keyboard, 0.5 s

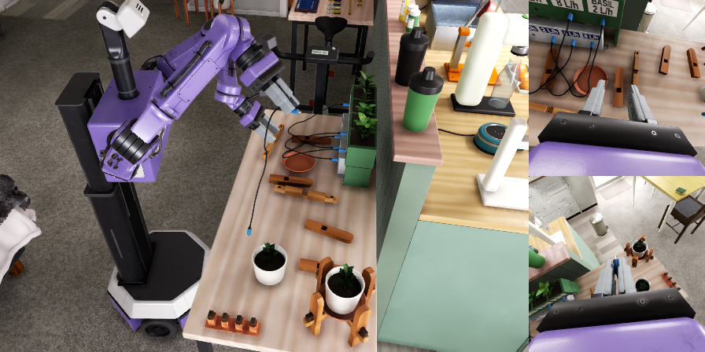R 54 553 838, 65 64 -42, -54 0 -84, 11. L 21 898 1182, 70 68 -20, -27 -1 -96, 42. Base. Camera 1086, -1 68 73, 100 1 0

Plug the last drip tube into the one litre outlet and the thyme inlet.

R> x11
